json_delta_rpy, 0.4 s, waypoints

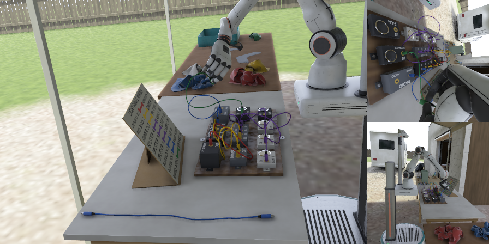R 569 -112 187, 61 14 -78, -36 92 -12, 0, tips 25 52 154, 26 77 157, 10 64 89, -14 61 80, -31 60 72. Base. Camera 337 1661 687, 20 -91 -36, -98 -17 -11

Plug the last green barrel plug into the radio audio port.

{"arm": {"position": {"x": -38.6, "y": 14.7, "z": -60.2}, "rotation": {"roll": 5.8, "pitch": 3.2, "yaw": -11.2}, "thumb": {"thumb_x": 1.7, "thumb_y": 10.9, "thumb_z": -5.0}, "index": {"index_x": 1.8, "index_y": -9.9, "index_z": -5.1}, "middle": {"middle_x": 0.0, "middle_y": 0.0, "middle_z": -0.1}, "ring": {"ring_x": -0.2, "ring_y": 0.3, "ring_z": -0.2}, "little": {"little_x": 0.5, "little_y": 0.0, "little_z": -0.1}}, "base": {"forward": 0.0, "left": -0.2, "turn_left": 0.0}}
